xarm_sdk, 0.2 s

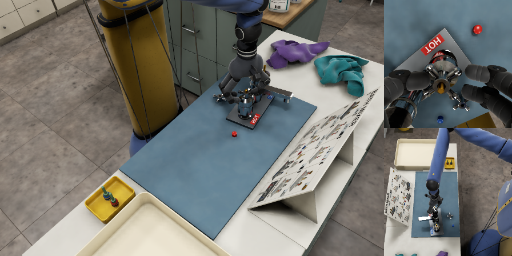R 640 -42 117, 0 0 -100, -41 -91 0, 43, tips 0 -35 158, 15 31 160, -15 30 159. Camera 1189 -670 885, -54 39 -74, 64 76 -7
arm.set_servo_cartesian([639.8, -41.7, 116.7, -179.9, 0.0, -24.4])
arm.set_gripper_position(238)
arm.move_thumb(0.0, -34.7, 158.2)
arm.move_index(15.2, 31.3, 159.8)
arm.move_middle(-15.2, 29.7, 159.4)

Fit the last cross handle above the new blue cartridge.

arm.set_servo_cartesian([639.5, -41.3, 120.3, -179.9, 0.0, -24.4])
arm.set_gripper_position(260)
arm.move_thumb(0.0, -35.4, 158.9)
arm.move_index(15.2, 34.1, 160.1)
arm.move_middle(-15.2, 33.0, 159.7)
